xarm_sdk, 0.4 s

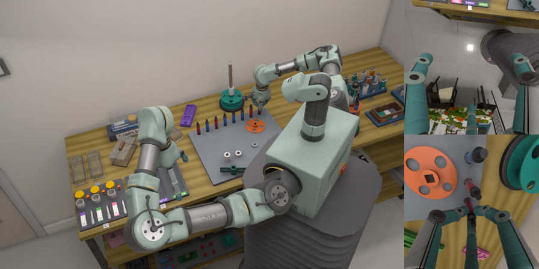R 464 -476 73, 15 -15 -98, 48 -85 21, 11, tips 0 -14 146, 11 6 146, -13 7 146. L 338 302 464, 0 0 -100, 0 -100 0, 142, tips 0 82 147, 71 -41 147, -71 -41 147. Base. Camera -240 797 1429, 45 -52 -73, -81 -58 -8
right.set_servo_cartesian([463.5, -476.3, 73.1, 167.9, -3.2, 30.0])
right.set_gripper_position(66)
right.move_thumb(0.0, -13.7, 145.8)
right.move_index(10.6, 5.8, 146.0)
right.move_middle(-12.8, 7.3, 145.8)
left.set_servo_cartesian([337.6, 301.6, 463.6, 179.9, 0.1, 0.0])
left.set_gripper_position(850)
left.move_thumb(0.0, 82.0, 146.6)
left.move_index(71.1, -41.0, 146.5)
left.move_middle(-71.1, -41.0, 146.5)
base.move(0.0, 0.0, 0.0)

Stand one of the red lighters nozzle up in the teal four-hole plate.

right.set_servo_cartesian([465.7, -476.6, 124.3, 168.2, -3.2, 30.0])
right.set_gripper_position(0)
right.move_thumb(0.0, -6.2, 142.2)
right.move_index(0.6, 0.8, 141.0)
right.move_middle(-2.7, 1.2, 140.8)
left.set_servo_cartesian([337.7, 301.5, 463.6, 179.9, 0.0, 0.0])
base.move(0.2, 0.1, 0.0)
